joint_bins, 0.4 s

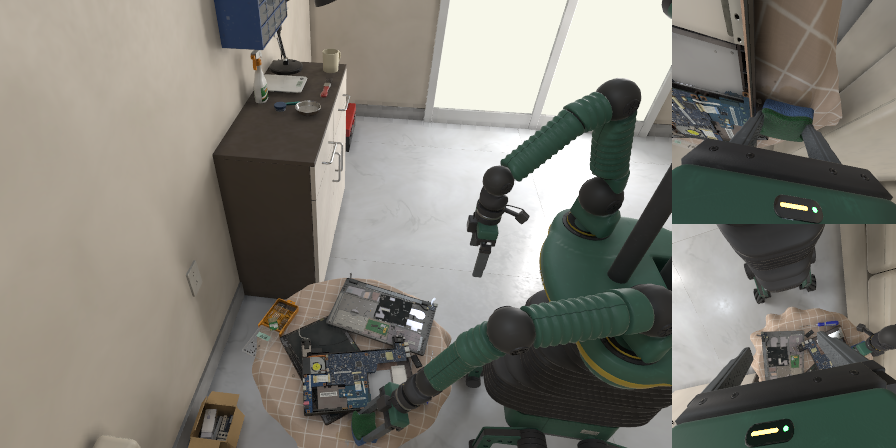R joints -24 11 2 118 -1 51 27, 380 -38 844, 0 0 -100, 0 100 0, 110. L joints 20 84 13 82 22 -23 -31, 629 309 476, 56 15 -81, -25 97 0, 63. Torso joints 478. Base. Camera 618 888 1742, 13 -74 -66, -99 -17 0

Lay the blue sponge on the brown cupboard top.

128 128 128 128 128 127 128 255 138 122 136 166 112 98 137 143 129 128 128 128
